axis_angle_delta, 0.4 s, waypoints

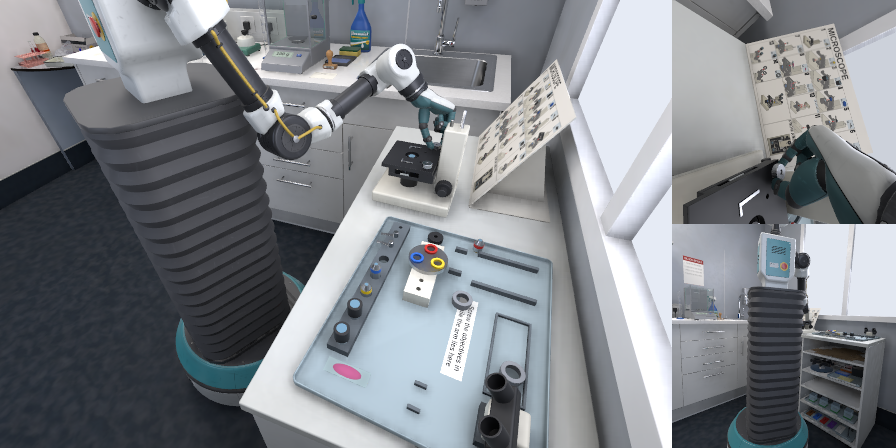R 486 -415 956, -18 -37 -91, 91 -42 -1, 7, tips 14 30 124, 16 60 125, 6 43 66, -10 40 59, -21 40 53. Base. Camera -227 -880 1382, 48 60 -65, 77 -64 -3

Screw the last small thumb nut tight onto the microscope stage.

position: 0.2 -0.3 0.0; rotation: -0.01 0.01 -1.00 50.5; gripper: 0.0; thumb: 0.3 1.7 -0.5; index: 0.2 -1.5 -0.5; middle: 0.0 0.1 -0.4; ring: -0.1 0.2 -0.3; little: 0.0 0.1 -0.1
base: 0.0 0.0 0.0
